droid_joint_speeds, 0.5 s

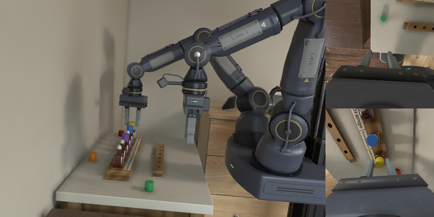R joints -14 47 -10 74 -15 62 -66, 570 -162 94, 0 0 -100, 98 -18 0, 34. L joints -21 5 -25 114 -20 61 5, 362 279 172, 0 0 -100, -1 -100 0, 46. Torso joints 496. Base. Camera 434 1077 383, 1 -99 -17, -100 -2 8

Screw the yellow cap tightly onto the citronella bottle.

[0.00, -0.01, 0.00, 0.01, 0.00, 0.00, -0.02, 0.82, 0.00, 0.00, 0.00, 0.00, 0.00, 0.00, 0.00, 0.58, 0.000, 0.000, 0.000, 0.000]
